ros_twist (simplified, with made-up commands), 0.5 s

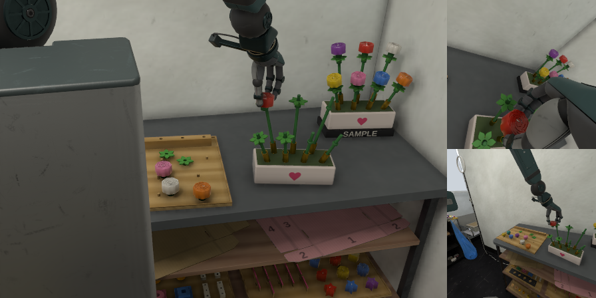R 475 -445 234, 0 1 -100, 66 -75 -1, 34, tips 15 22 124, 24 71 125, 6 70 125. Base. Camera -433 -96 669, 83 -23 -51, -26 -97 2

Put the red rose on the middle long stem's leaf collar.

twist: {linear: {x: 0.051, y: -0.168, z: 0.050}, angular: {x: 0.00, y: -0.01, z: -0.10}}
gripper: {position: 0.019}
thumb: {thumb_x: 0.000, thumb_y: 0.000, thumb_z: 0.000}
index: {index_x: 0.000, index_y: 0.000, index_z: 0.000}
middle: {middle_x: 0.000, middle_y: 0.000, middle_z: 0.000}
cmd_vel: {linear: {x: 0.000, y: 0.000}, angular: {z: 0.000}}
